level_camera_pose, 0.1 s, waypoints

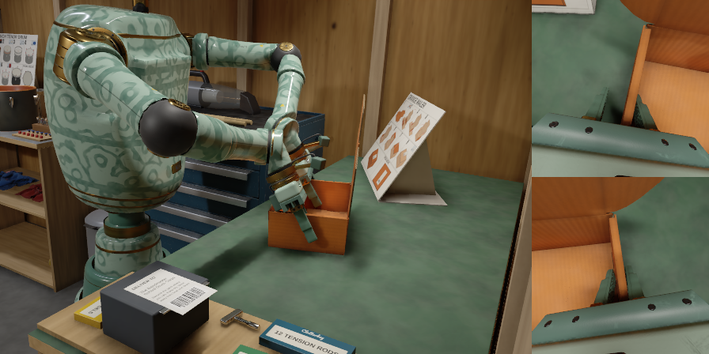R 109 411 930, 46 85 -25, -15 -20 -97, 20. L 150 418 1194, 50 86 6, -17 17 -97, 42. Base. Camera 450, 1 29 96, 100 -3 0
R527603483546585475485480403020 L538605548550586506483517403042 B500500500

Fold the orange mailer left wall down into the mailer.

R528603482545585473485478404018 L538607549552585509484520403040
